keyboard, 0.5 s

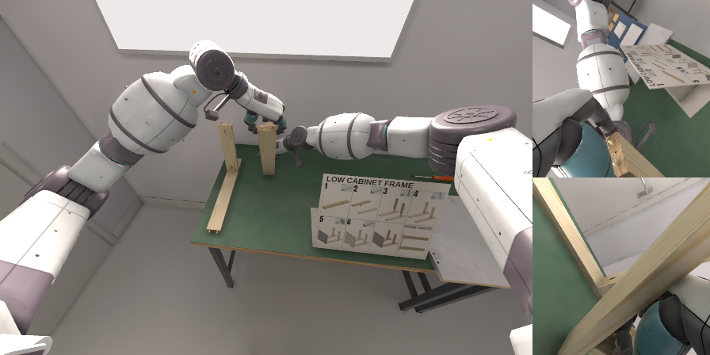R 13 608 725, -7 84 54, -99 -11 4, 0, tips 25 48 132, 28 66 135, 9 55 81. L 2 335 539, 3 89 46, -100 1 5, 34, tips 22 -22 153, 22 -95 155, 8 -56 78. Base. Head 2 46. Camera 1539, 0 72 70, 100 0 0

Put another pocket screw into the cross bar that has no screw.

R> f1 w1 L> x15
